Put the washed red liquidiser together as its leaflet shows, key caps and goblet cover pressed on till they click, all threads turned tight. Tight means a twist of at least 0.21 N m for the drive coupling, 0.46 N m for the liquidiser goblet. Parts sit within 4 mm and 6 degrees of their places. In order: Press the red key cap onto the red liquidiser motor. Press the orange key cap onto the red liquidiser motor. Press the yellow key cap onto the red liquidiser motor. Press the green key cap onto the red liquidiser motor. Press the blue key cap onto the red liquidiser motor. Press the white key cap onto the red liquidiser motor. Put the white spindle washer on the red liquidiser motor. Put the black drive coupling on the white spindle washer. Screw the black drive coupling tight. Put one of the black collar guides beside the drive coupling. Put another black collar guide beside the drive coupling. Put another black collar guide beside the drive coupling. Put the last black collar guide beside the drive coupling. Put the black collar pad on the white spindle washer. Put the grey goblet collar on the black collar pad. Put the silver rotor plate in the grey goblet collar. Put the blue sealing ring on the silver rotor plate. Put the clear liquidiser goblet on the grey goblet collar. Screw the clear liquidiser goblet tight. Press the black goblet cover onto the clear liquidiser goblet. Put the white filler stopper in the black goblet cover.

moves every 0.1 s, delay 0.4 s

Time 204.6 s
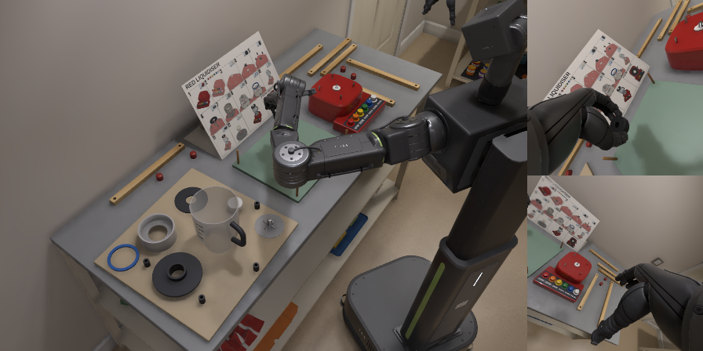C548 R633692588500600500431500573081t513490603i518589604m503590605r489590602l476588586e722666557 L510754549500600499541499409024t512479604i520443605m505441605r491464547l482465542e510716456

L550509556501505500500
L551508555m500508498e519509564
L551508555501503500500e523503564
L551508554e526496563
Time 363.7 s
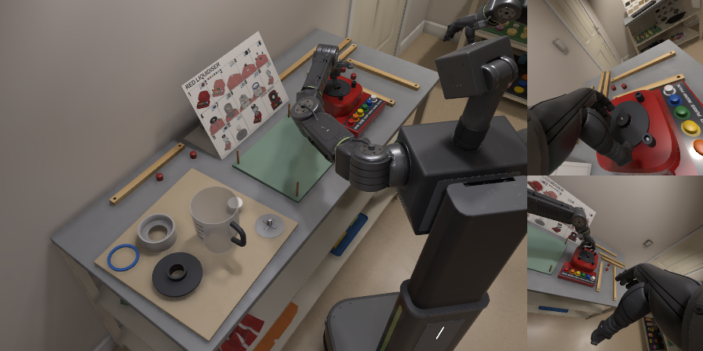C548 R636692546500600500454500589081t513490603i518589604m503590605r489590602l476588586e714666492 L562763602513599499475503403051t514499602i515417604m504453592r492466555l482467550e528726509

Li501497499
Lm500499500
hold
hold
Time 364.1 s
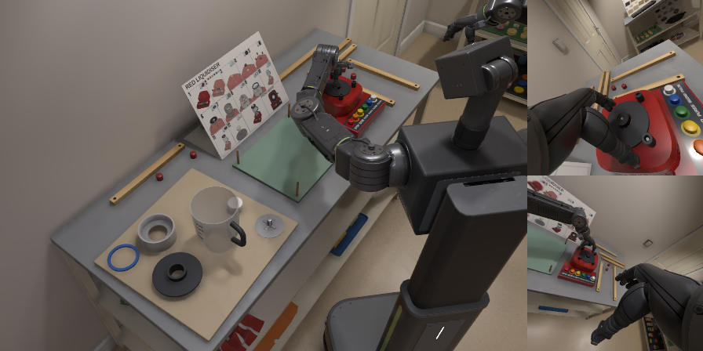C548 R636692546500600500454500589081t513490603i518589604m503590605r489590602l476588586e714666492 L562763602513599499475503403080t513510603i519415605m505411605r492466555l482467550e528726509

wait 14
L496497495500498500500t499492501i500503500m500503500
L491496491500496500500t499487501i500508500m500508500
L478497481500491500500t500484501i500511500m500512500
L466499471500486500500t500487500m500512500
L454502461500482501500t500487500i500509499m500512500
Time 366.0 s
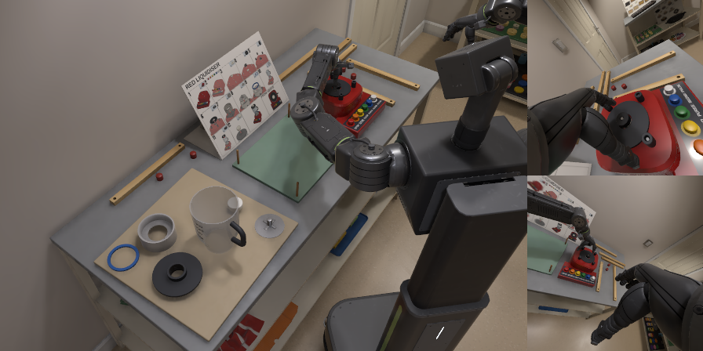C548 R636692546500600500454500589081t513490603i518589604m503590605r489590602l476588586e714666492 L562763602513599499475503403080t513510603i520412605m505410605r492466555l482467550e528726509

L447503455500479501500t500486500i500512500m500512500
L444505452499477501500t500487500i500512500m500512500
L443505451499476501500t500495500i500512500m500512500e455501454
L442505451499475501500t500497500i500505500m500510500e459497454
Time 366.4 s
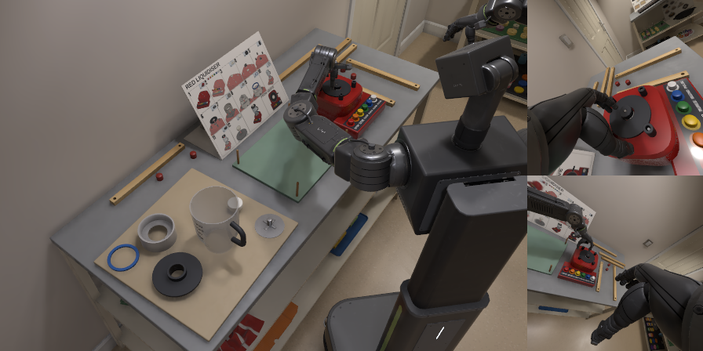C548 R637692546500600500454500589081t513490603i518589604m503590605r489590602l476588586e714666492 L556763598513599501483503402059t513494604i520424605m505422605r492466555l482467550e520728505

L442505451499475501500t500498500i500505500m500505500
L442505451498475501500t500499500i500501500m500501500
L442506451498476501500t501492498i500505499m500503499r500500499l500500499
L442505451498476501500t500499500i500501500m500501500r499500500l501500500
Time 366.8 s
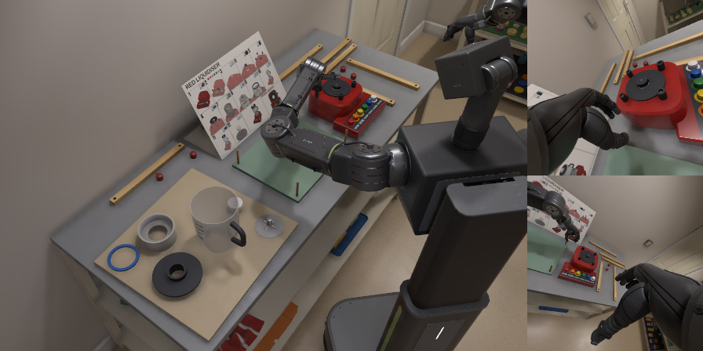C548 R636692546500600500454500589081t513490603i518589604m503590605r489590602l476588586e714666492 L539764584511599504507503400030t513480604i520438605m505437605r492466555l482467550e504730491

L442505451499476501500t501492498i500504499m500505498r500500499l500500499
L442505451499476501500t500503501i500500501m500500501r500500501l500500501
L442504451498475501500
L442504451498475501500t499504501m500498501
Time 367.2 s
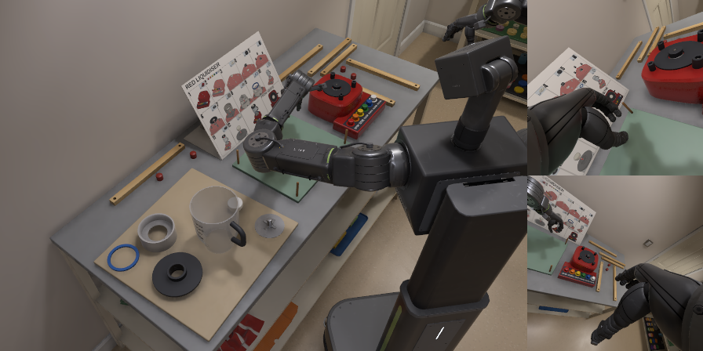C548 R636692546500600500454500589081t513490603i518589604m503590605r489590602l476588586e713666492 L520766569509599506534503406023t513478604i520442605m505442605r492466555l482467550e492729475

L442505451498475501500
L443505451498476501500
L443505450498476501500
L445504449498476501500
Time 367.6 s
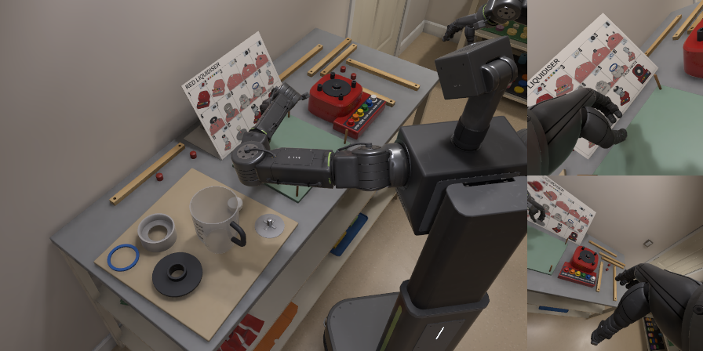C548 R636692546500600500454500589081t513490603i518589604m503590605r489590602l476588586e713666492 L501767554506600507557502418020t513476604i520444606m505444605r492466555l482467550e485724460

L445504448498475501500
L447504448498475500500
L447504448498475500500
L448504447498476500500
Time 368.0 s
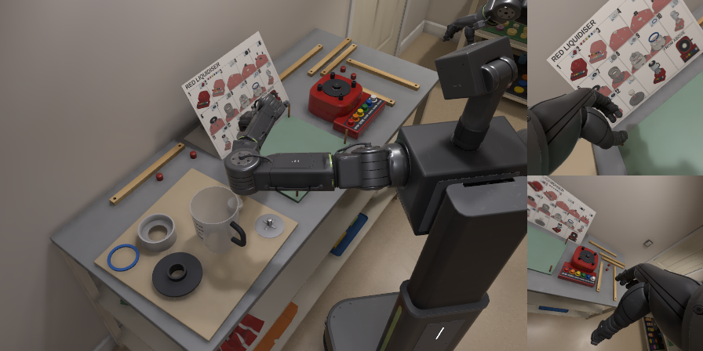C548 R636692546500600500454500589081t513490603i518589604m503590605r489590602l476588586e713666492 L482769539504600507577502436022t512478604i520443606m505443605r492466556l482467551e482717447

L448505446499476501500
L449504445499476501500
L450504445498476501500
L450504444498475500500e503489486
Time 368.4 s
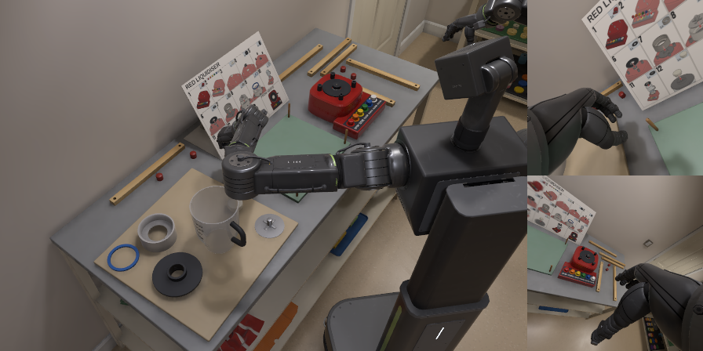C548 R636692546500600500454500589081t513490603i518589604m503590605r489590602l476588586e713666492 L462771521502600506593500463022t512478604i520443606m505443605r492466556l482467551e481707434

L451505443498475500500
L452505443498475500500
L453505442498476500500
L454505441498476500500
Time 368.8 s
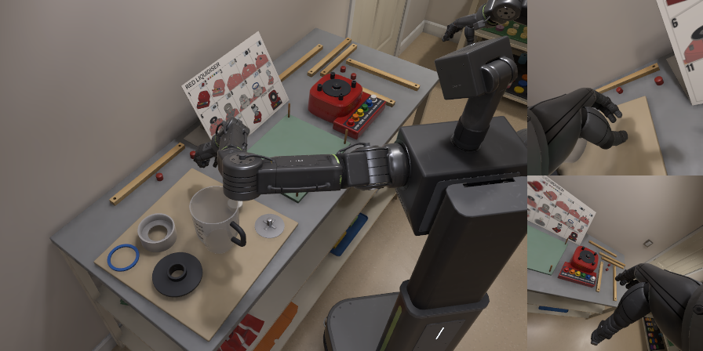C548 R636692546500600500454500589081t513490603i518589604m503590605r489590602l476588586e713666492 L445773504500600505599500489022t512478604i520443606m505443605r492466556l482467551e482700428

L455505440499475500500
L456505440498475500500
L456505440498475500500
L457506440498476500500
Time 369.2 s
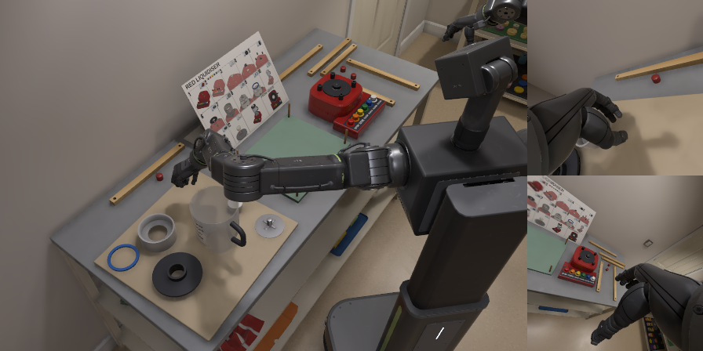C548 R636692546500600500454500589081t513490603i518589604m503590605r489590602l476588586e713666492 L431775488500600503599500513022t512478604i520443606m505443605r492466556l482467551e483699426

L458506442499476500500
L464506449499479500500
L471506458499483500500
L481508473499489500500
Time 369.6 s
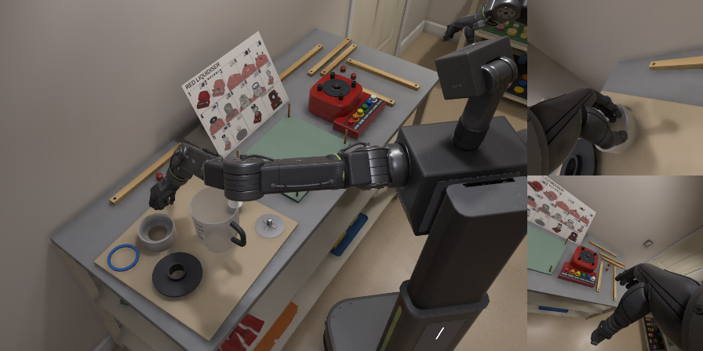C548 R636692546500600500454500589081t513490603i518589604m503590605r489590602l476588586e713666492 L414777467500600502590499543022t512478604i520443606m505443605r492466556l482467551e483700426

L490511485499494501500
L497509494
hold
hold
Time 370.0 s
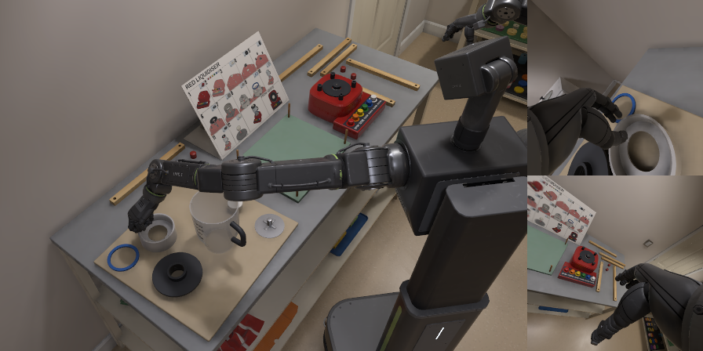C548 R636692546500600500454500589081t513490603i518589604m503590605r489590602l476588586e713666492 L403780451501600501578499562022t512478604i520443606m505443605r492466556l482467551e481705430

hold
hold
hold
L502500500
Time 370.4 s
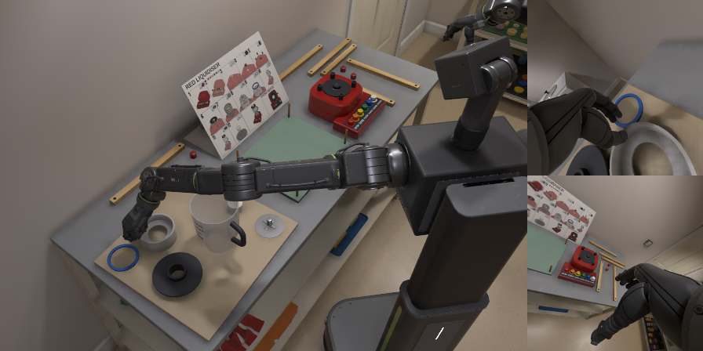C548 R636692546500600500454500589081t513490603i518589604m503590605r489590602l476588586e713666492 L401782448500600500576500565022t512478604i520443606m505443605r492466556l482467551e481707432

L503500500
hold
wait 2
L502503499
L502508499
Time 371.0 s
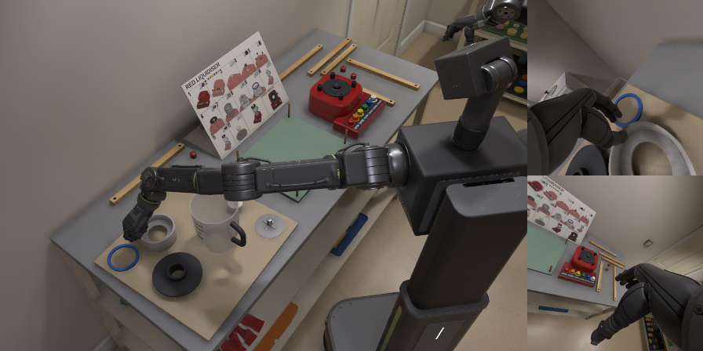C548 R636692546500600500454500589081t513490603i518589604m503590605r489590602l476588586e713666492 L401783449500600500576500565022t512478604i520443606m505443605r492466556l482467551e481707432

L502513499
L502515499
L501514499
L502513500
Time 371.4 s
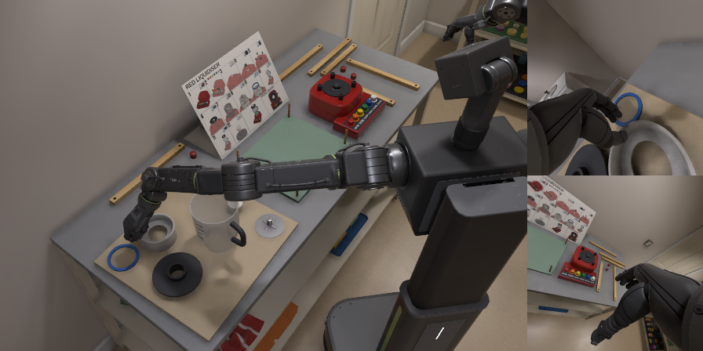C548 R636692546500600500454500589081t513490603i518589604m503590605r489590602l476588586e713666492 L401783448500600500576500565022t512478604i520443606m505443605r492466556l482467551e481707432

L501508499
hold
hold
hold
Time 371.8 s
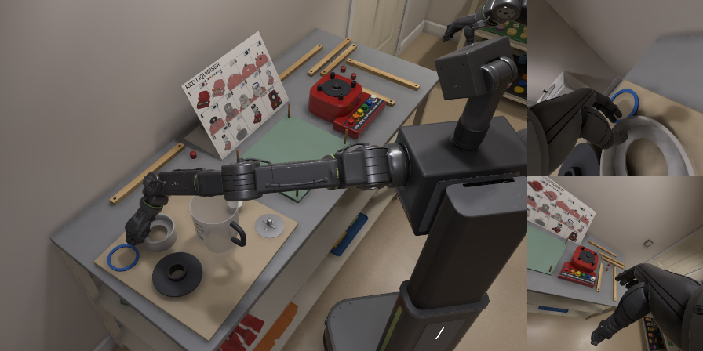C548 R636692546500600500454500589081t513490603i518589604m503590605r489590602l476588586e713666492 L401788449500600500576500565022t512478604i520443606m505443605r492466556l482467551e481710433

hold
Lt500495500i500507499m500505500
hold
Lt500495500i500506500m500505500
Lt500496500i500504500m500505500
Lt500496500i500504500m500505500
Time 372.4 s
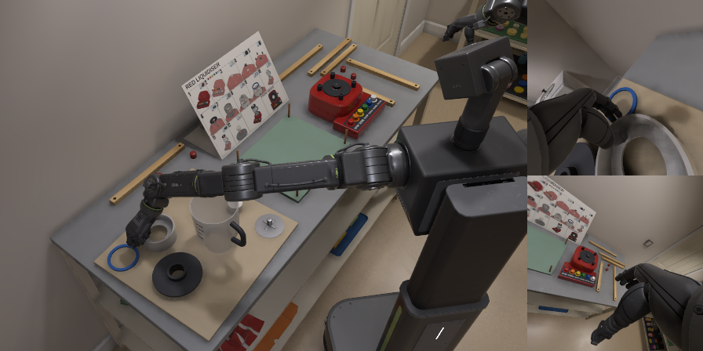C548 R636692546500600500454500589081t513490603i518589604m503590605r489590602l476588586e713666492 L401790448500600500576500565022t512478604i520443606m505443605r492466556l482467551e481711434

Lt500496500i500505500m500505500
Lt500496500i500505500m500505500
Lt500496500i500500499m500505500
Lt500494498i499504498m500503498l500500499
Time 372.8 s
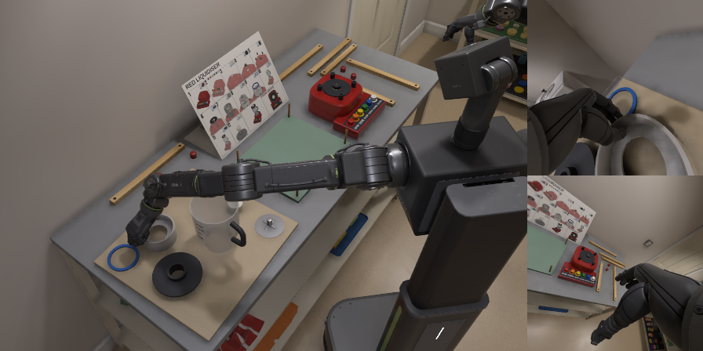C548 R636692546500600500454500589081t513490603i518589604m503590605r489590602l476588586e713666492 L401790448500600500576500565008t513472604i520451605m505450605r492466556l482467551e481711434

Lt502480491i497511495m499509494r500500498l500500498
Lt504469483i496517493m499514491l501500498
Lt505467480i496518491m499516490r500500497l501500498
L501494499t505468481i496518491l501500498
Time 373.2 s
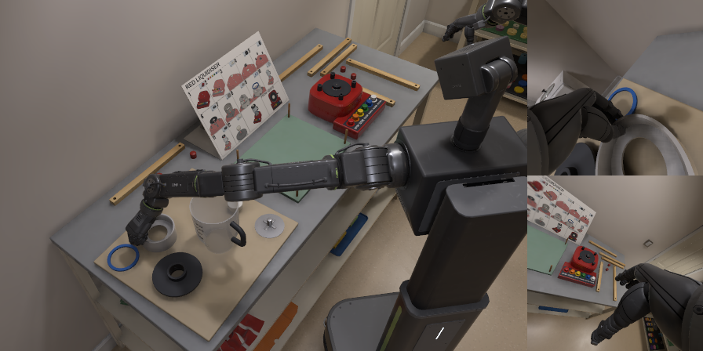C548 R636692546500600500454500589081t513490603i518589604m503590605r489590602l476588586e713666492 L401790448500600500576500565003t513469605i520454605m505454606r492466556l482467551e481711434

L501487499r500500498
L501475499m499516490r500500498l500500498
L502464500r500500498l500500498
L502452500
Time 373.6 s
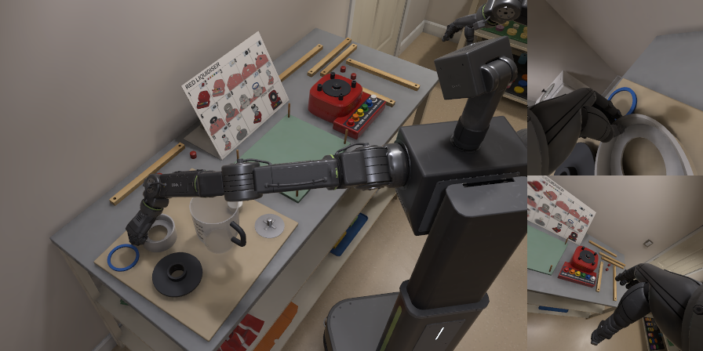C548 R636692546500600500454500589081t513490603i518589604m503590605r489590602l476588586e713666492 L401790449500600500576500565000t513467604i519455605m504455605r492466553l483467548e481711434

L502442500500501500500r500500498l500500498
L505435504500503499500
L509433510500506499500
L515436519500511499500r500499498l500499499e508475479
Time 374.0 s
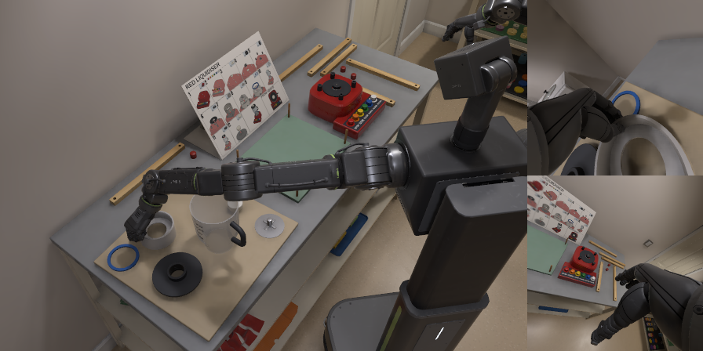C548 R636692546500600500454500589081t513490603i518589604m503590605r489590602l476588586e713666492 L401782449500600500576500565000t513467604i520455605m505455605r492466551l482467546e481706431

L521440527501515500500e509475479
L527446533501518500500e510472483
L533451537501519500500e512464489
L539458540500518500500r499499499l500499499e513457498
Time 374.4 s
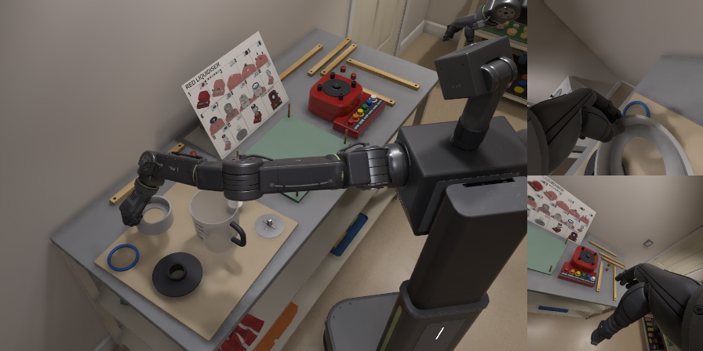C548 R636692546500600500454500589081t513490603i518589604m503590605r489590602l476588586e713666492 L403763451500600500579500562000t513467604i520455605m506455605r492466549l482467544e483696424

L545466542500516499500e515455503
L551476542500513499500e516456508
L556485540501510499500e515462509
L560493537501506499500e515465512
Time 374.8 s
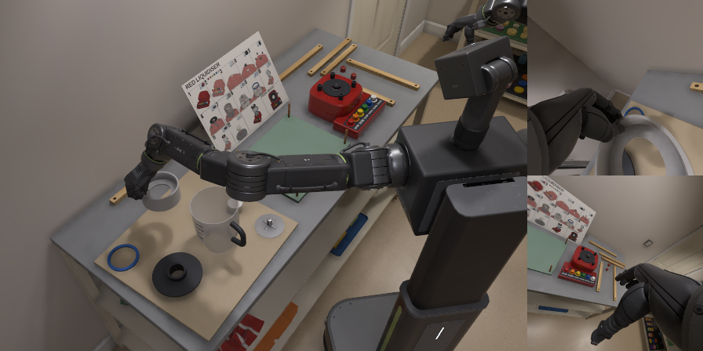C548 R636692546500600500454500589081t513490603i518589604m503590605r489590602l476588586e713666492 L411746461499600500589500546000t513467604i520455605m506455605r492465548l482466544e487685419

L561499536e513468517
L561505534e513469524
L558509532e509477525
L550510527e507484524
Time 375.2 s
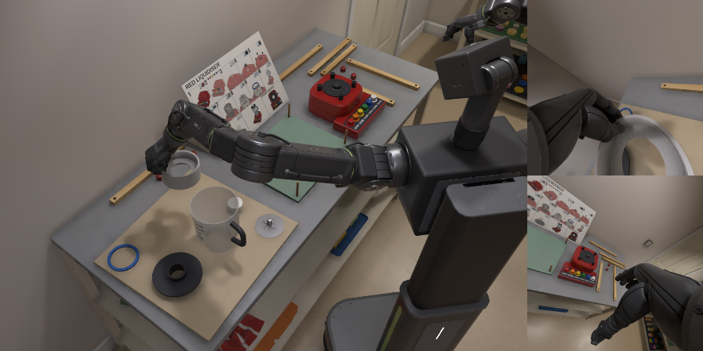C548 R636692546500600500454500589081t513490603i518589604m503590605r489590602l476588586e713666492 L427738474499600500594501533000t513467604i520455605m506455605r491465547l482465543e492672422

L538509521e506487522
L525507513e505489518
L514504506e504492512
hold
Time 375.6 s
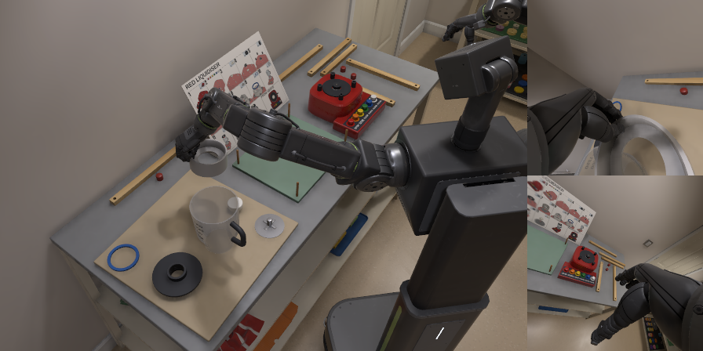C548 R636692546500600500454500589081t513490603i518589604m503590605r489590602l476588586e713665492 L445739485499600500595501531000t513467604i520455605m506455605r491465547l482465543e496664429

hold
L501499499500501499500
hold
hold
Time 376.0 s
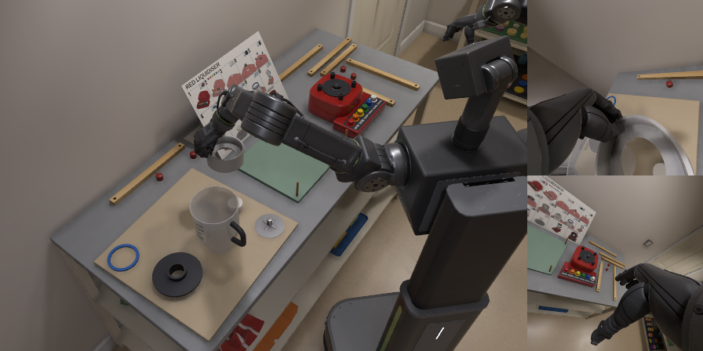C548 R636692546500600500454500589081t513490603i518589604m503590605r489590602l476588586e713665492 L453741490499600500595501531000t513467604i520455605m506455605r491465547l482465543e497661433

hold
B501499501
B505494506
B513484516
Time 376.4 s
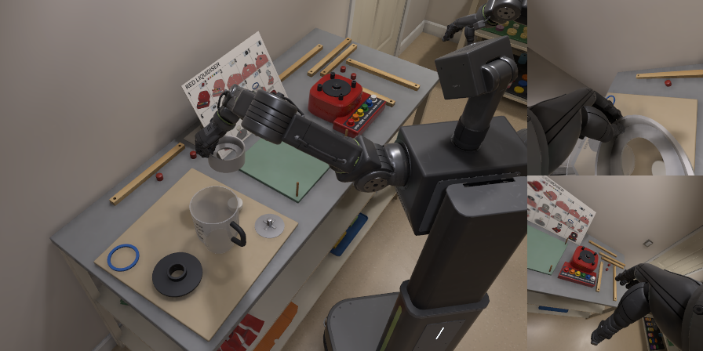C548 R636692546500600500454500589081t513490603i518589604m503590605r489590602l476588586e713666492 L453742490500600500595500531000t513467604i520455605m506455605r491465547l482465543e497661433

B523473528
B532463538
B539457544
B542453548
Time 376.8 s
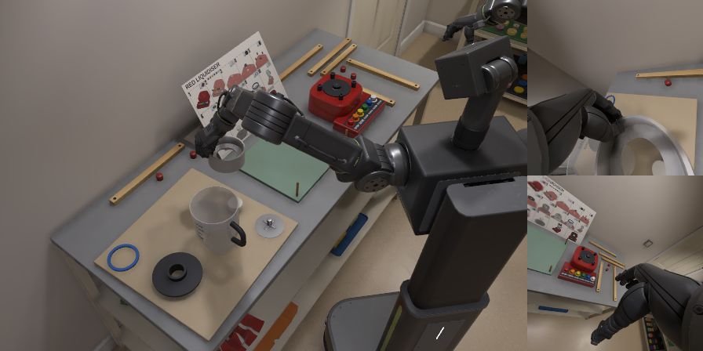C548 R635692547500600500453500588081t513490603i518589604m503590605r489590602l476588586e715666497 L453742489501600500595499532000t513467604i520455605m506455605r491465547l482465543e500661434

B542453548
B539456545
L499500497 B534463538
B525472529
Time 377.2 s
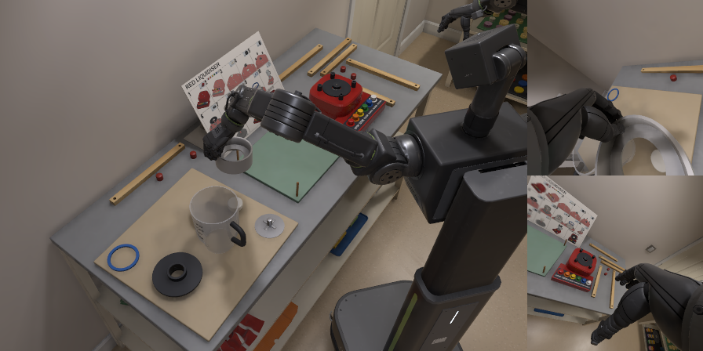C548 R637692565500600500443500582081t513490603i518589604m503590605r489590602l476588586e720666525 L462741487500600500591500542000t513467604i520455605m506455605r491465547l482465543e514661438

B515483518
hold
hold
hold
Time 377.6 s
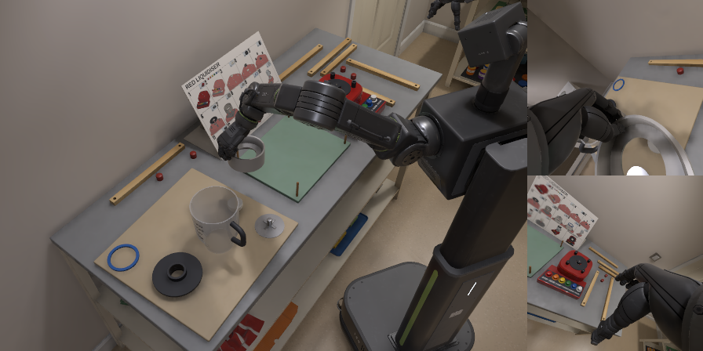C548 R635693583500600500435500576081t513490603i518589604m503590605r489590602l476588586e722665548 L470741487500600500586500551000t513467604i520455605m506455605r491465547l482465543e525661442

hold
hold
hold
hold
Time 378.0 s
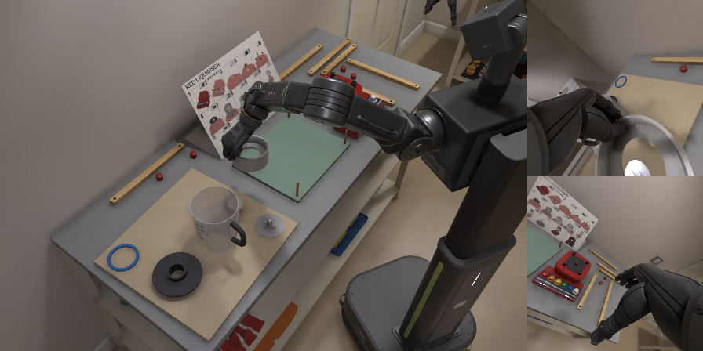C548 R634692587500600500432500574081t513490603i518589604m503590605r489590602l476588586e722665556 L472741486500600500584500554000t513467604i520455605m506455605r491465547l482465543e529661443

hold
hold
hold
hold
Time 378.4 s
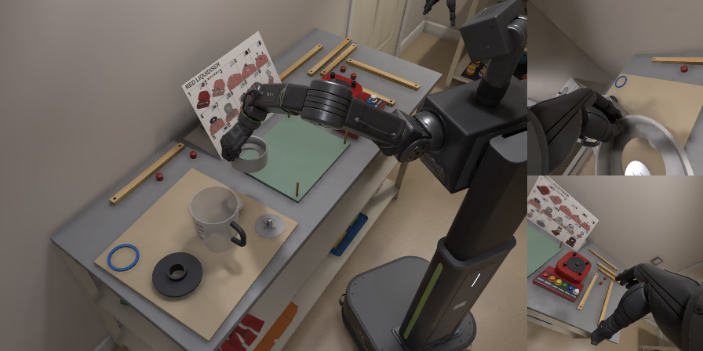C548 R633693588500600500432500574081t513490603i518589604m503590605r489590602l476588586e722666556 L472742487500600500584500554000t513467604i520455605m506455605r491465547l482465543e528661443

hold
hold
L501499501500503500500
L501500503500507500500
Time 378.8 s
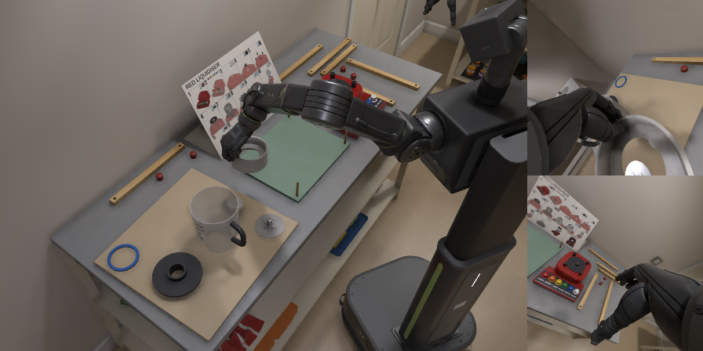C548 R633692587500600500432500574081t513490603i518589604m503590605r489590602l476588586e722666556 L471742486500600500584500554000t513467604i520455605m506455605r491465547l482465543e528661443

L500502507500513500500
L500503510500518500500
L499503513501522500500
L499504514501524500500
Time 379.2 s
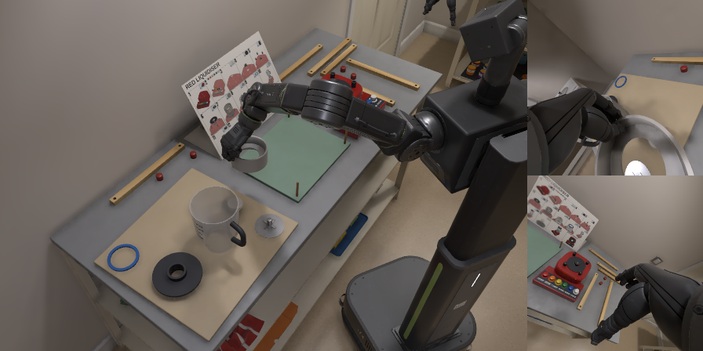C548 R633692587500600500432500574081t513490603i518589604m503590605r489590602l476588586e722666556 L471742486500600500584500554000t513467604i520455605m506455605r491465547l482465543e528661443

L500504515500525500500t504468480i496517492m498515491r500499500
L500504515500526500500
L499504515500526500500
L499504515501526500500e498505495
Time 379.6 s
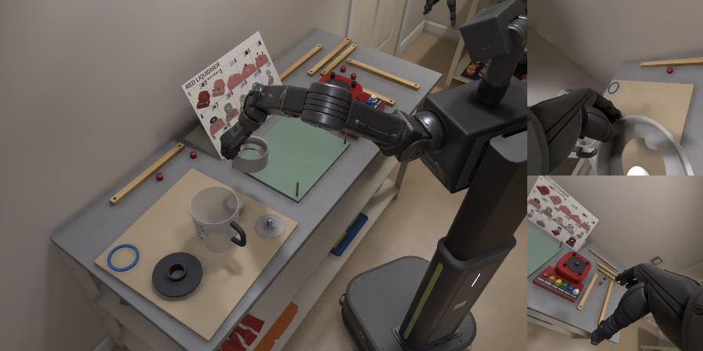C548 R633692587500600500432500574081t513490603i518589604m503590605r489590602l476588586e722666556 L471743489500600500592500539000t513467604i520455605m506455605r491465547l482465543e528662442

L499504515501526500500
L499504515501526500500
L499504515500525501500
L499504514500525501500
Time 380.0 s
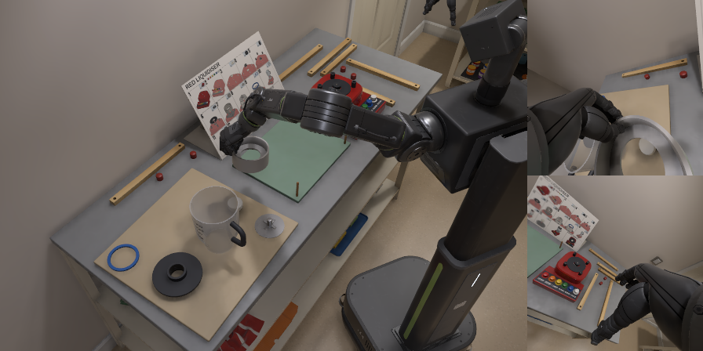C548 R633692587500600500432500574081t513490603i518589604m503590605r489590602l476588586e722666556 L470745495501600499600499507000t513467604i520455605m506455605r491464547l482465543e527664439

L499504514500525500500
L499504515501526500500
L499504515501526500500
L500504515501525500500
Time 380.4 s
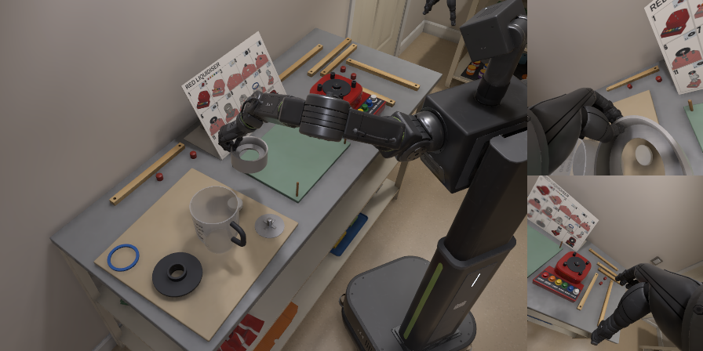C548 R633692587500600500432500574081t513490603i518589604m503590605r489590602l476588586e722665556 L470746499501600500598499482000t513467604i520455605m506455605r491464547l482465543e527666438

L500504515500525500500
L500504515500525500500
L501504515500526500500
L501503515501526500500
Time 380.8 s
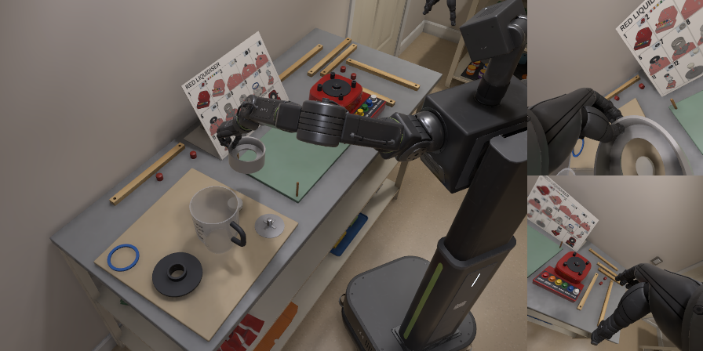C548 R633692587500600500432500574081t513490603i518589604m503590605r489590602l476588586e722665556 L469748504500600499589499455000t513467604i520455605m506455605r491464547l482465543e525669437

L502503515501526501500
L503503515501526501500
L504503516500526501500
L505503516500526500500
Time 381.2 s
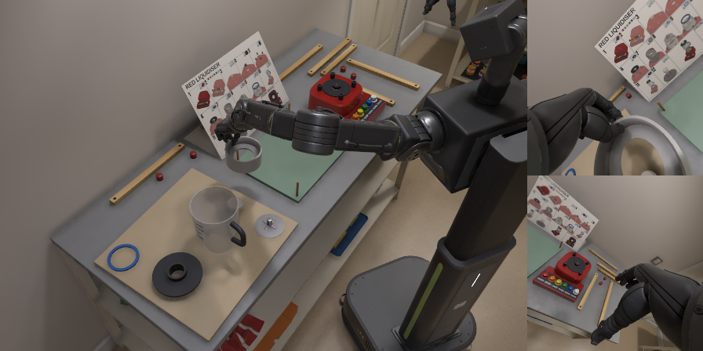C548 R633692587500600500432500574081t513490603i518589604m503590605r489590602l476588586e722665556 L469750510501600499571499430000t513467604i520455605m506455605r491464547l482465543e521677435

L506502515500526500500
L507502515500525500500t505468481i496516492m498516491
L508501516500525500500
L511501520500524500500
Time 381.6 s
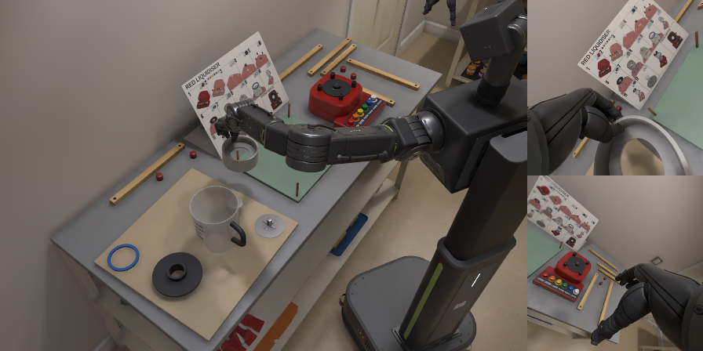C548 R633692587500600500432500574081t513490603i518589604m503590605r489590602l476588586e722665556 L469751514500600500551500414000t513467604i520456605m506455605r491464547l482465543e519685434

L521501531500518500500
L533501543m499514492
L543500552499504500500
L549499556
